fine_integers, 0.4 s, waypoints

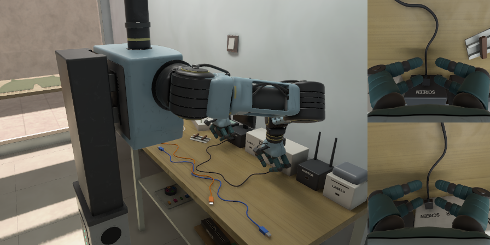R 520 -90 37, 9 6 -99, 5 100 7, 20, tips 19 -18 109, 19 18 110, -19 18 109, -19 -18 109. L 518 212 40, 8 -2 -100, 2 100 -1, 20, tips 19 18 109, 19 -18 109, -19 -18 109, -19 18 109. Base. Camera -225 -715 602, 46 80 -37, 86 -51 -2
52024,-8993,3698,764,30470,1022,1971,1857,-1786,10950,1857,1805,10957,-1857,1850,10915,-1857,-1835,10907,51847,21214,3973,314,30613,-227,1971,1857,1820,10921,1857,-1771,10941,-1857,-1798,10891,-1857,1793,10889,0,0,0

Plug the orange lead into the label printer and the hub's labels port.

44392,-7994,5717,9567,29117,420,1969,1857,-1791,10944,1857,1814,10948,-1857,1833,10914,-1857,-1868,10899,43563,27935,7353,-8784,29553,80,1984,1857,1762,10930,1857,-1780,10931,-1857,-1798,10892,-1857,1784,10899,20,-4,-1
